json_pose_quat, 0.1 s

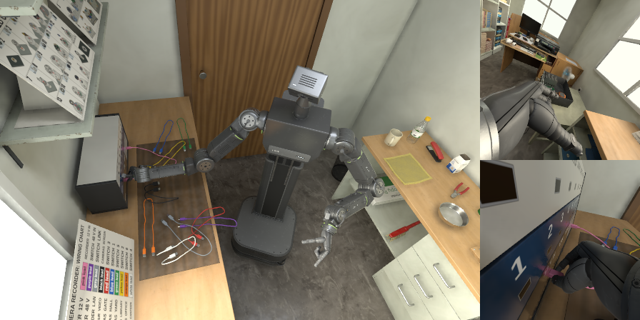R 324 -774 61, 24 -47 -85, -89 -46 1, 0, tips 12 32 103, 13 50 106, 6 38 53, -9 36 47, -18 35 43. L 501 180 201, 56 -74 -37, -76 -64 11, 61, tips 13 11 103, 13 -88 104, 5 -37 62, -8 -34 56, -18 -32 50. Base. Camera 1027 -56 1282, -64 -12 -76, -27 96 8
{"right": {"position": [0.324, -0.774, 0.061], "rotation": [0.144, 0.823, -0.497, 0.234], "gripper": 0.000, "thumb": [0.012, 0.032, 0.103], "index": [0.013, 0.050, 0.106], "middle": [0.006, 0.038, 0.053], "ring": [-0.009, 0.036, 0.047], "little": [-0.018, 0.035, 0.043]}, "left": {"position": [0.501, 0.180, 0.201], "rotation": [0.279, 0.763, -0.321, 0.487], "gripper": 0.061, "thumb": [0.013, 0.011, 0.103], "index": [0.013, -0.088, 0.104], "middle": [0.005, -0.037, 0.062], "ring": [-0.008, -0.034, 0.056], "little": [-0.018, -0.032, 0.050]}, "base": [0.000, 0.000, 0.000]}

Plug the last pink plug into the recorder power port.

{"right": {"position": [0.325, -0.775, 0.062], "rotation": [0.144, 0.824, -0.496, 0.234], "thumb": [0.011, 0.032, 0.103], "index": [0.013, 0.051, 0.106], "ring": [-0.009, 0.036, 0.046], "little": [-0.018, 0.034, 0.044]}, "left": {"position": [0.501, 0.181, 0.201], "rotation": [0.280, 0.763, -0.321, 0.487], "gripper": 0.060, "thumb": [0.013, 0.010, 0.103], "index": [0.013, -0.089, 0.104], "ring": [-0.009, -0.034, 0.055]}}
